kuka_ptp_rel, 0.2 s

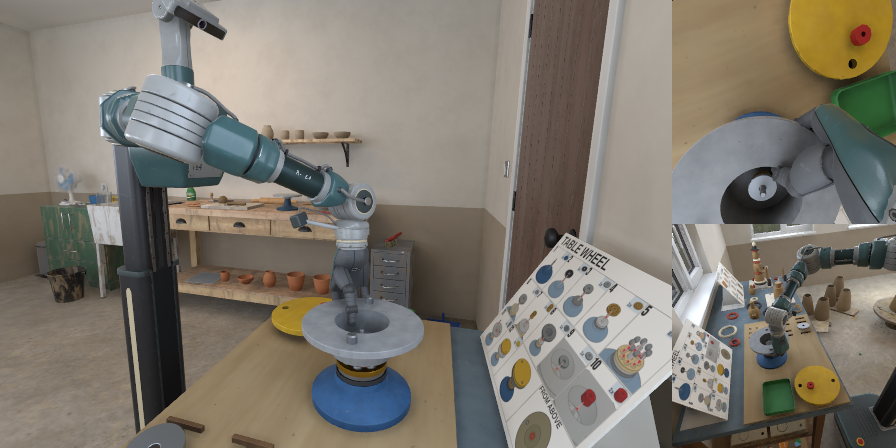R joints 84 36 -109 87 79 -71 -67, 558 -188 123, 36 -59 -72, -40 60 -69, 12, tips 16 35 122, 20 61 125, 4 63 125, -12 58 122, -28 60 109. Torso joints 795. Base. Camera 701 -738 400, -29 94 -17, 95 30 1

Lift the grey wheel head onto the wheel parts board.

PTP_REL {A1 0.01, A2 0.01, A3 0.01, A4 0.06, A5 -0.03, A6 -0.02, A7 0.05}
GRIP(0.0)
SET_thumb({thumb_x -0.8, thumb_y -2.3, thumb_z 3.3})
SET_little({little_x 0.8, little_y -3.2, little_z -1.0})
